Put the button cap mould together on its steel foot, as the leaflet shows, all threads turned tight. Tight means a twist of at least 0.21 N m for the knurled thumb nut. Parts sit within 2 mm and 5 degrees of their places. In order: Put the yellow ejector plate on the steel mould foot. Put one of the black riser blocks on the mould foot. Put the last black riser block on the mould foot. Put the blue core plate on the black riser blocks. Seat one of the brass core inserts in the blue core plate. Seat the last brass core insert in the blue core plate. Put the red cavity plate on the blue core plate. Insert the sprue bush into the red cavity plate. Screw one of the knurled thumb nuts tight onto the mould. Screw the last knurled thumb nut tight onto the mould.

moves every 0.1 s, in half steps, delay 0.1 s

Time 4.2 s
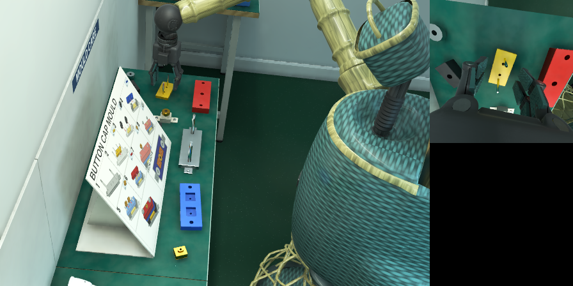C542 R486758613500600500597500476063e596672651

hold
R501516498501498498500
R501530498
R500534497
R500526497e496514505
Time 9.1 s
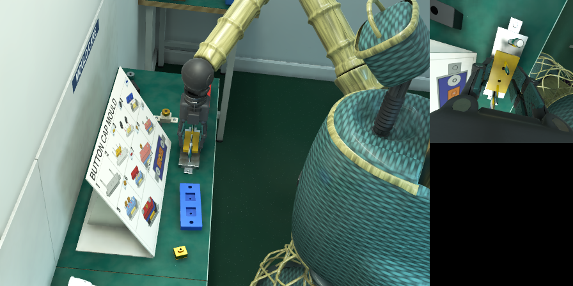C542 R508758542500600500600500494044e577654630

R500510500
R500510500
R500510500
R500508500
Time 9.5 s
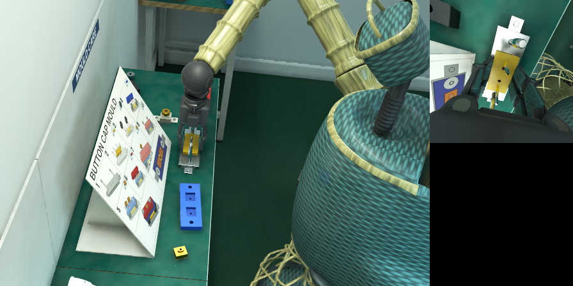C542 R508760542500600500600500494044e576655630

R500508500
R498506499
R500504497
hold
hold
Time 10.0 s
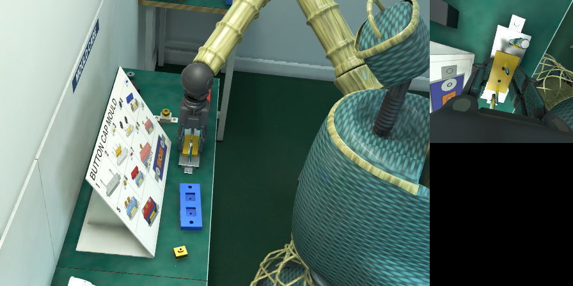C542 R508762542500600500600500494044e575655630

R500502500500500500512
hold
R500498500
R500492500
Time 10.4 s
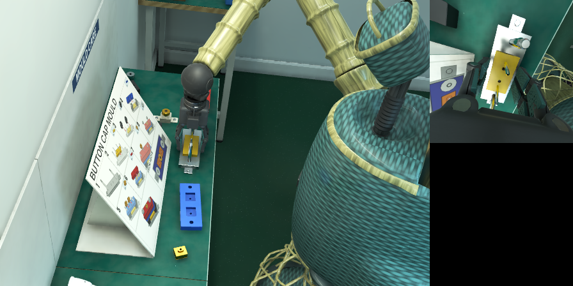C542 R508762542500600500600500494056e575655630

R502476501
R501456506500500500506e522490508
R498432524e542488518
R488420547498502499514e554490525
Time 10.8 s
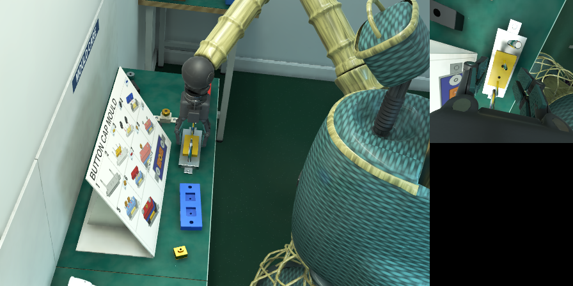C542 R508755543500600500600500495062e578654630

R461428564e541498523
R431452570500504500500e512510514
R405488557e474520500
R395518541501502498500e444526486
